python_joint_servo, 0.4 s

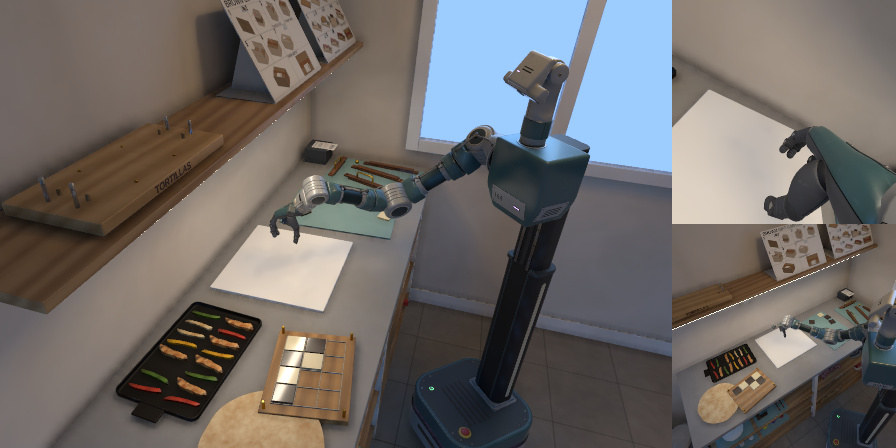R joints 42 23 -12 75 -3 -92 54, 662 -358 125, 0 1 -100, 57 -82 0, 63, tips 15 8 124, 24 86 126, 7 86 126, -10 40 66, -21 39 60. Torso joints 795. Base. Camera 1091 890 1009, -37 -76 -53, -91 42 3
arm.servo_j([0.730, 0.410, -0.215, 1.305, -0.060, -1.602, 0.938])
arm.gripper.move(0.063)
arm.move_thumb(0.015, 0.008, 0.124)
arm.move_index(0.024, 0.086, 0.126)
arm.move_middle(0.007, 0.086, 0.126)
arm.move_ring(-0.010, 0.040, 0.066)
arm.move_little(-0.021, 0.039, 0.060)
torso.move(0.795)
base.move(0.000, 0.000, 0.000)

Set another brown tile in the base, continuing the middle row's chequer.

arm.servo_j([0.733, 0.406, -0.219, 1.304, -0.064, -1.603, 0.940])
arm.move_thumb(0.016, 0.007, 0.124)
arm.move_little(-0.021, 0.039, 0.059)
base.move(-0.039, -0.072, -0.208)
